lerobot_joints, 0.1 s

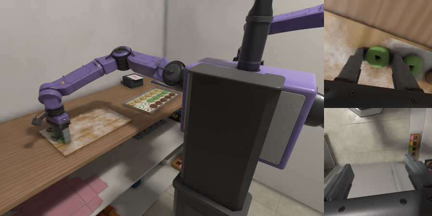R joints 144 8 69 100 116 90 -132, 355 56 267, 0 0 -100, 0 100 0, 94. L joints 146 80 -125 84 104 -85 -136, -230 646 25, 0 0 -100, -8 100 0, 53. Torso joints 692. Base. Camera -547 -98 534, 74 50 -46, 57 -82 2
{"right_j1.pos": 144.0, "right_j2.pos": 7.7, "right_j3.pos": 68.8, "right_j4.pos": 100.1, "right_j5.pos": 116.1, "right_j6.pos": 90.0, "right_j7.pos": -132.0, "right_grip.pos": 100, "left_j1.pos": 145.6, "left_j2.pos": 80.4, "left_j3.pos": -125.1, "left_j4.pos": 83.7, "left_j5.pos": 103.9, "left_j6.pos": -84.6, "left_j7.pos": -136.3, "left_grip.pos": 56, "t1.pos": 691.9, "forward.pos": 0.0, "left.pos": 0.0, "turn_left.pos": 0.0}

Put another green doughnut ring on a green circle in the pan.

{"right_j1.pos": 144.0, "right_j2.pos": 7.7, "right_j3.pos": 68.8, "right_j4.pos": 100.1, "right_j5.pos": 116.1, "right_j6.pos": 90.0, "right_j7.pos": -132.0, "right_grip.pos": 100, "left_j1.pos": 145.7, "left_j2.pos": 80.8, "left_j3.pos": -124.7, "left_j4.pos": 83.4, "left_j5.pos": 103.8, "left_j6.pos": -83.9, "left_j7.pos": -136.5, "left_grip.pos": 56, "t1.pos": 691.9, "forward.pos": 0.0, "left.pos": 0.0, "turn_left.pos": 0.0}
